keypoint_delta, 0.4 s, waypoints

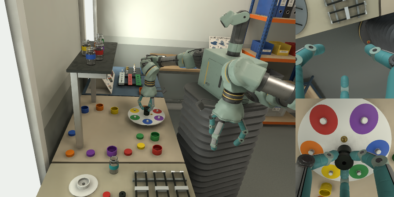R 46 632 1152, 0 100 1, -45 1 -89, 28, tips 0 -21 145, 16 10 145, -22 12 146. L 278 429 598, 0 100 0, -34 0 94, 85, tips 0 50 147, 44 -25 147, -44 -25 147. Base. Camera 1539, 3 44 90, 100 -7 0

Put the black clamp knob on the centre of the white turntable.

R499500500495500507507500493t500498500i501500500m498501500 L500500500498500505501500496t500500499i500499500m500500500 B500500500
